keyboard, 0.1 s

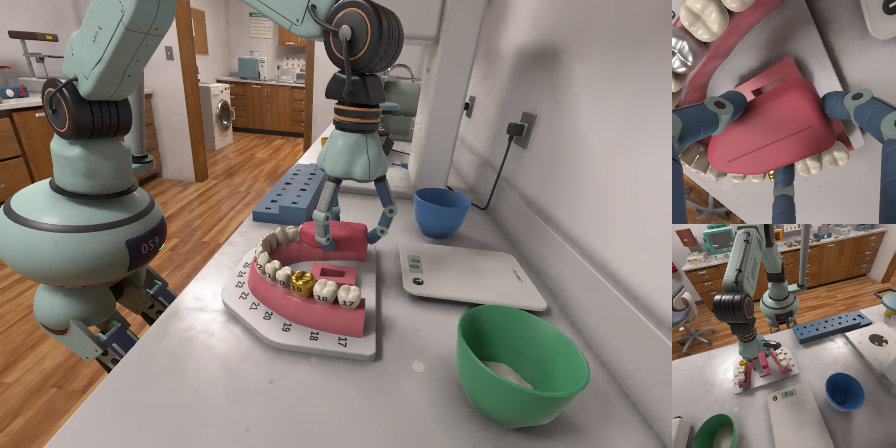R 29 222 436, -1 100 0, 41 0 -91, 61, tips 0 -38 146, 32 19 146, -34 20 146. Base. Camera 326, 3 43 90, 100 -7 0

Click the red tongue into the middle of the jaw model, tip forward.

> f8 w1 q1 x15
